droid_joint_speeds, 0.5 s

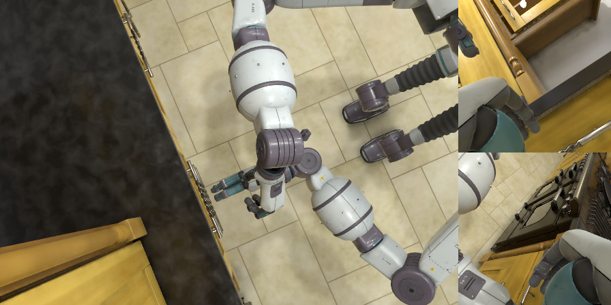R joints 109 30 -67 111 68 -82 -18, 706 36 980, 38 -26 -89, 10 97 -24, 37, tips 21 29 154, 29 87 154, 6 87 155. L joints 76 34 -78 112 -48 -74 92, 774 6 827, 87 -1 -50, -50 1 -87, 43, tips 21 -26 153, 30 -89 154, 6 -89 154. Torso joints 358. Camera 772 40 2196, -4 -9 -99, -92 40 0

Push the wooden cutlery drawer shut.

[0.00, 0.00, 0.00, 0.00, 0.00, 0.00, 0.00, 0.69, 0.000, 0.000, 0.000, 0.000, 0.000, 0.000, 0.000, 0.000, 0.000, -0.03, 0.05, 0.00, 0.21, 0.00, -0.12, -0.12, 0.64, 0.000, 0.000, 0.000, 0.000, 0.000, 0.000, 0.000, 0.000, 0.000, -0.001]
